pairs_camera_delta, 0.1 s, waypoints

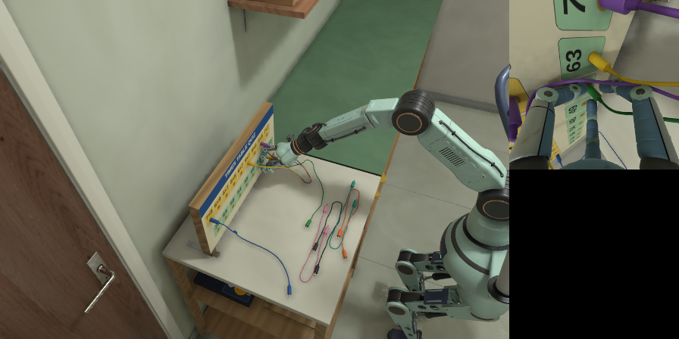R 41 -17 1520, -72 40 56, 52 85 6, 24, tips 0 -20 146, 20 6 143, -19 6 146. Base. Camera 1198, -6 -68 -73

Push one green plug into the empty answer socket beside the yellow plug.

position x=+6 y=+7 z=-5 rotation rx=+0.6 ry=-0.5 rz=+1.1 grip=+2 thumb thumb_x=+0 thumb_y=-2 thumb_z=+3 index index_x=+0 index_y=+0 index_z=+0 middle middle_x=+0 middle_y=+0 middle_z=+0 | base forward=+1 left=+0 turn_left=+0.0
